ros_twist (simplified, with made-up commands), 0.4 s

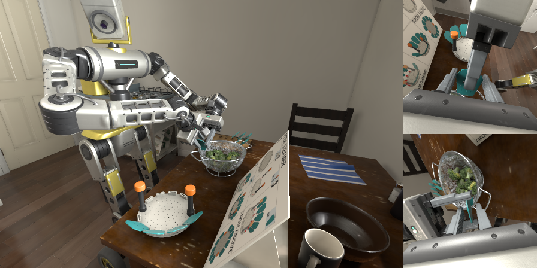R 454 19 182, 1 64 -77, -2 -77 -64, 28. L 455 20 183, -1 -77 -64, -100 1 1, 57. Base. Camera 796 -573 484, -46 81 -37, 87 49 1

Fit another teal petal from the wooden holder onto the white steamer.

right_twist: {linear: {x: -0.001, y: 0.000, z: -0.002}, angular: {x: 0.00, y: 0.00, z: 0.02}}
right_gripper: {position: 0.000}
left_twist: {linear: {x: 0.000, y: 0.000, z: 0.000}, angular: {x: 0.00, y: 0.00, z: 0.00}}
left_gripper: {position: 0.052}
cmd_vel: {linear: {x: 0.000, y: 0.000}, angular: {z: 0.000}}
